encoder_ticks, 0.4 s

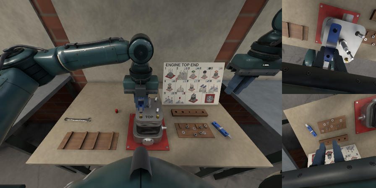R joints 133 70 -110 112 -69 103 43, 377 -333 314, 1 1 -100, 2 100 1, 20. L joints 98 16 -82 104 101 -97 -92, 371 0 247, -1 0 -100, -2 -100 0, 22. Torso joints 352. Base. Head 0 41. Camera 113 0 528, 75 0 -66, 0 -100 0
3558,2841,791,3318,1260,3217,2536,20,3165,2233,1110,3234,3195,941,1001,22,352,0,0,2048,2047,2517

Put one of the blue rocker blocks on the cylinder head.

3558,2841,791,3318,1260,3217,2536,20,3148,2235,1097,3245,3175,954,1005,0,352,0,0,2048,2047,2517
